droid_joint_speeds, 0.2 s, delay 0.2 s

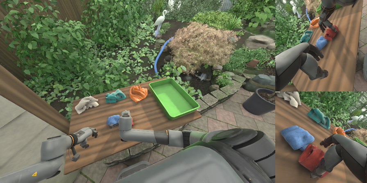R joints 13 24 -62 99 -14 -76 82, 468 -42 49, 0 0 -100, 98 -21 0, 95, tips 17 -10 123, 28 100 125, 6 104 125, -18 103 121. L joints 44 88 -97 134 9 -28 61, 374 191 125, -6 6 -100, -76 64 9, 44, tips 17 -16 123, 26 -77 125, 6 -77 125, -15 -77 121. Torso joints 771. Base. Camera 125 -26 745, 64 -23 -73, -33 -94 0

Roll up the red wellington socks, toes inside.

[0.05, -0.01, -0.07, -0.17, 0.06, 0.11, 0.09, 0.00, 0.000, 0.000, 0.000, 0.000, 0.000, 0.000, 0.000, 0.000, 0.000, 0.000, 0.000, 0.000, 0.00, -0.01, 0.00, -0.01, 0.00, 0.00, 0.00, 0.54, 0.000, 0.000, 0.000, 0.000, 0.000, 0.000, 0.000, 0.000, 0.000, 0.000, 0.000, 0.000, 0.001, 0.000, 0.000, 0.00]
